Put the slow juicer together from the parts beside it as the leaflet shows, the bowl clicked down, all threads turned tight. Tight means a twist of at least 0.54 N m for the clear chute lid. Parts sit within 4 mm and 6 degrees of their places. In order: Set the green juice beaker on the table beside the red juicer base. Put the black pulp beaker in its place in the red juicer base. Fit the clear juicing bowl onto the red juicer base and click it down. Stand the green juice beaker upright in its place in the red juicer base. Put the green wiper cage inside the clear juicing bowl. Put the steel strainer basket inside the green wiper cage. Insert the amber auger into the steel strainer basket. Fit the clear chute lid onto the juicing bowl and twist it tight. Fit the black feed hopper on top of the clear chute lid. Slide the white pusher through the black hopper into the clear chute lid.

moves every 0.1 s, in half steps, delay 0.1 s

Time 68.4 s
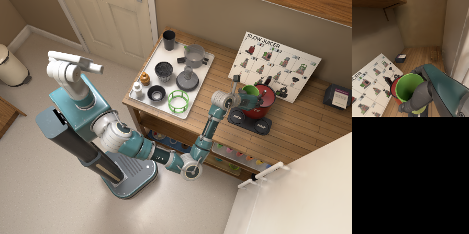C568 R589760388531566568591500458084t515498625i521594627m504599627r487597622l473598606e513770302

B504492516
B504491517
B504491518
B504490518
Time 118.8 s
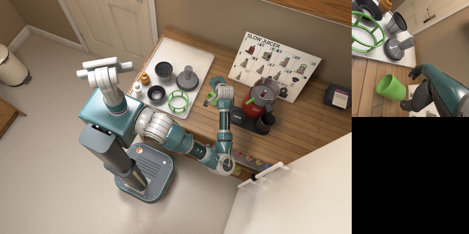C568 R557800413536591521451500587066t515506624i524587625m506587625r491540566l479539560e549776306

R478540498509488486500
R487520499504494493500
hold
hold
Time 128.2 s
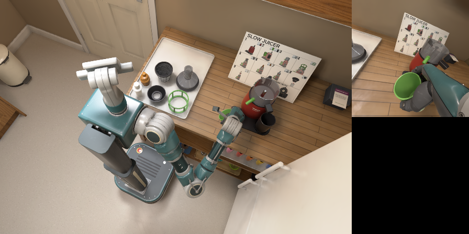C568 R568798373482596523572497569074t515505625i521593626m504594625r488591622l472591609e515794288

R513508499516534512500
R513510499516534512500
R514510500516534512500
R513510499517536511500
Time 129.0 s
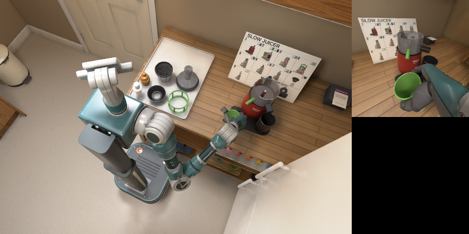C568 R575802373486584553596499528074t515504625i521593626m504594625r488591622l472591609e501804296

R510510499522536500500e448518519
R510510499520536498500e456506498
R510510499520534498500e464500489
R508510498522534500500t502528498e464500494
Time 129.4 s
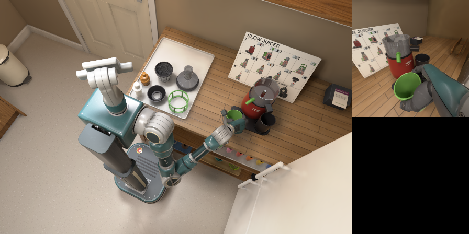C568 R578804374500575567600497503074t515504625i521593626m504594625r488591622l472591609e491808300

R509510501522534500500e464502501
R508510503520534498500e466504509
R508510505519532500500e470508521
R511510509517528499500e477512528
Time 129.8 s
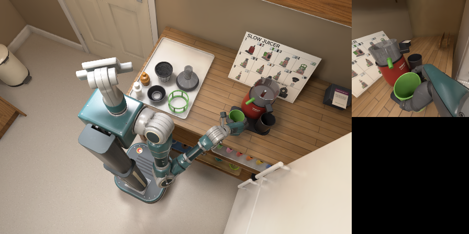C568 R581805374518564575598498478074t515505625i521593626m504594625r488591622l472591609e483808300

R514508519513520499500e499510523
R515510529506512499500e517506513
R516506534e535500505
R517508537e542498501
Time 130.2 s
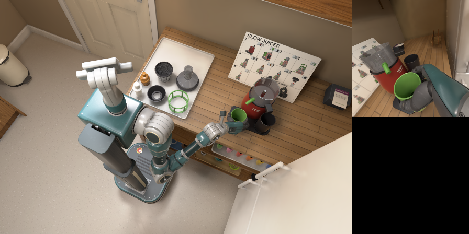C568 R585807379530556577593500463074t515505625i521593626m504594625r488591622l472591609e484810305

R516506534500500500500e545496496
R512504529e542496494
R506502520e533494493
R504502512e524494492
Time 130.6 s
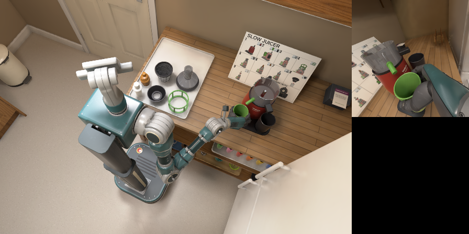C568 R588809385530556577593501463074t515505625i521593626m504594625r488591622l472591609e492809304

Re514496492
hold
hold
hold
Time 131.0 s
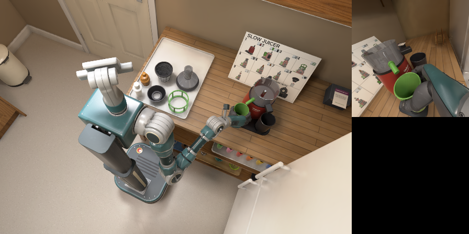C568 R588809386530557577593501463074t515505625i521593626m504594625r488591622l472591609e493809303

R504496509
R511496516501500498500
R509496515
R503498507501500498500
Rt500528497i500484501
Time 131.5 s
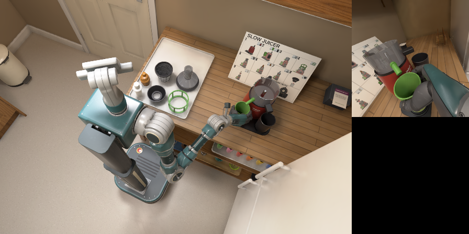C568 R590809389530556577593500463074t515505625i521593626m504594625r488591622l472591609e495810306

hold
hold
hold
hold
R497506498
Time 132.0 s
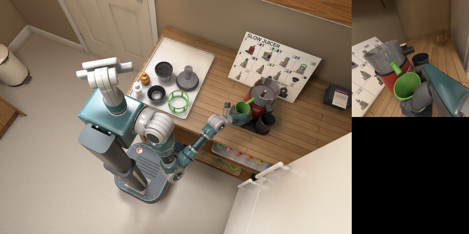C568 R590809389530556577593500463074t515505625i521593626m504594625r488591622l472591609e495810306

R496514495
R496520495
R497520498
hold
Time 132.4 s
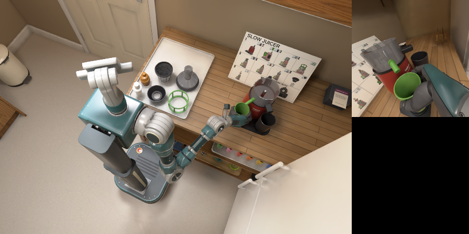C568 R590812388530556577593500463074t515505625i521593626m504594625r488591622l472591609e493810305

R497504501
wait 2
Rt500521499i499488501m500494500r500497500l500501500
Rt500507500i500496501m500498500r500499500
Rt500499500i500501500m500501500r500501500
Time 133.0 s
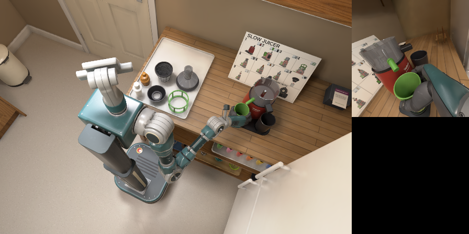C568 R590813388531555577593500463074t516505625i521594626m504594625r488591622l472591609e492810305

Rt500499500i500501500m500501500r500501500l500501500
Rt499499500i500501500m500502500r500502500l500502499
Rt500498500i500502500m500502500r500503500l500502499
Rt500493500i500505500m500505500r500507500l500507497
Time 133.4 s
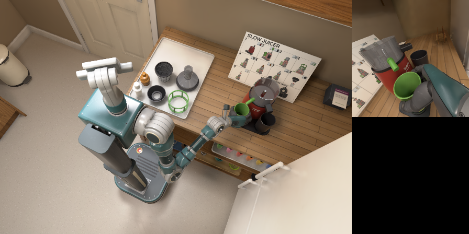C568 R590813388530556577593500463079t516502624i522596626m505596625r488593622l472591608e492810306

Rt500487499i500508499m500510500r500509500l500508497
Rt499488499i500507499r500509500l499512494
Rr500507500
Ri499501500
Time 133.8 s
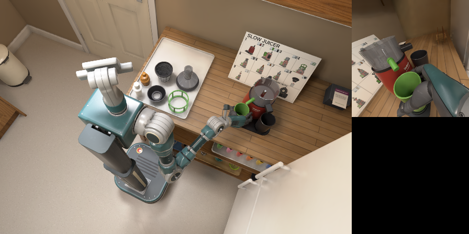C568 R590813388530556577593500463096t515488623i522605625m504606625r488605622l472603603e492810306

Ri499502499r500502500
hold
hold
Ri500500501
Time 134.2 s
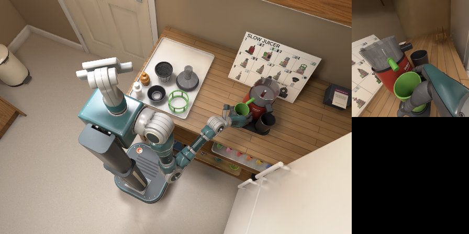C568 R590813388530556577593500463096t515488623i521606624m504606625r488607622l472604602e492810306

hold
hold
hold
hold
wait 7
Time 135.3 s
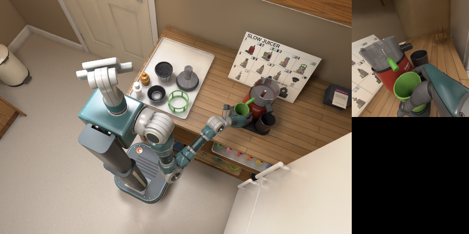C568 R590813388530556577593500463096t515488623i521605624m504606625r488607622l472604602e492810306

R491476485
R486452470
R483440463e510482459
R485448467
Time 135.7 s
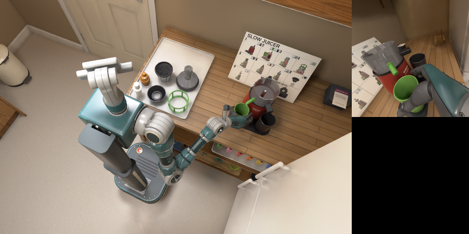C568 R588806383531556577593500463096t515488623i521605624m504606625r488607622l472604602e493808301

R490464479
R493482488
hold
hold
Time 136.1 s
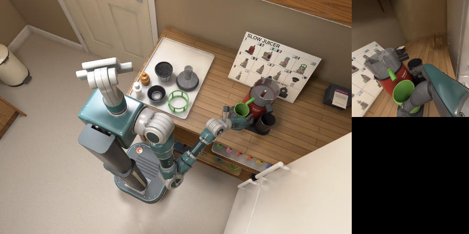C568 R587801380530556577593500463096t515488623i521605624m504606625r488607622l472604602e493807297

R499498502
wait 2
R497492501e502492497
R497480501e502478497
R497466501e501464498
